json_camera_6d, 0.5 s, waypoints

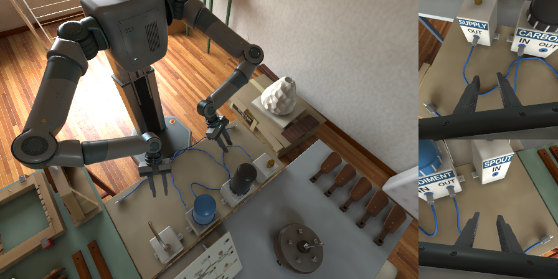R -221 241 905, 3 88 47, -99 11 -14, 40. L 97 38 1052, 42 68 60, -48 73 -48, 40. Base. Camera 1017, 6 -52 -85
{"right": {"position": [-0.221, 0.241, 0.905], "rotation": [0.169, 0.460, -0.872, -0.985, 0.105, -0.136], "gripper": 0.040}, "left": {"position": [0.097, 0.038, 1.052], "rotation": [0.766, 0.086, -0.637, -0.483, 0.730, -0.483], "gripper": 0.040}, "base": [0.000, 0.000, 0.000]}

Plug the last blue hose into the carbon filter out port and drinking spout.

{"right": {"position": [-0.329, 0.245, 0.926], "rotation": [-0.339, 0.399, -0.852, -0.900, -0.401, 0.170], "gripper": 0.040}, "left": {"position": [0.112, -0.041, 1.131], "rotation": [0.890, -0.234, -0.391, -0.003, 0.856, -0.517], "gripper": 0.040}, "base": [0.000, 0.000, 0.000]}
